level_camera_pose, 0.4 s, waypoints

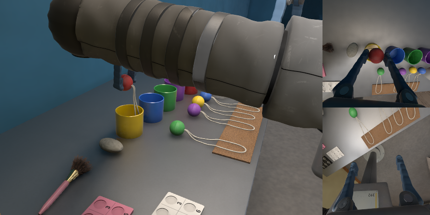R 307 136 689, 0 100 0, 72 0 69, 124. L -97 279 788, -10 98 18, 51 -10 86, 48. Camera 455, 2 42 91, 100 -5 0
R577534422500600500572500569124 L476570447490598518551490586048

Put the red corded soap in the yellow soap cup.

L479587446490598517551491586038
